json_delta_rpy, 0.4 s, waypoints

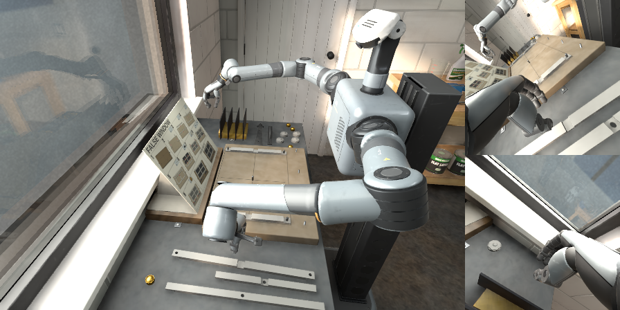R 661 -436 129, 0 1 -100, 100 -1 0, 19, tips 17 29 124, 25 64 125, 6 64 124, -13 40 67. L 439 351 49, 0 -1 -100, 9 100 -1, 34, tips 17 -21 123, 26 -72 125, 6 -72 124, -15 -72 121. Base. Camera 379 858 718, 11 -81 -57, -99 -13 -1

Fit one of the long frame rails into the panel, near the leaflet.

{"right": {"position": {"x": 0.5, "y": 0.5, "z": 0.0}, "thumb": {"thumb_x": 0.0, "thumb_y": 0.1, "thumb_z": 0.0}, "index": {"index_x": -0.2, "index_y": -0.8, "index_z": -0.5}, "middle": {"middle_x": 0.0, "middle_y": -0.3, "middle_z": -0.3}, "ring": {"ring_x": 0.0, "ring_y": -0.2, "ring_z": 0.2}}, "left": {"position": {"x": 1.9, "y": 94.7, "z": -9.9}, "rotation": {"roll": -0.2, "pitch": 0.0, "yaw": 0.8}, "thumb": {"thumb_x": -0.2, "thumb_y": 0.5, "thumb_z": -0.1}, "index": {"index_x": -0.1, "index_y": -0.8, "index_z": -0.8}, "middle": {"middle_x": 0.0, "middle_y": -0.1, "middle_z": 0.0}, "ring": {"ring_x": -0.2, "ring_y": 0.0, "ring_z": 0.0}}}
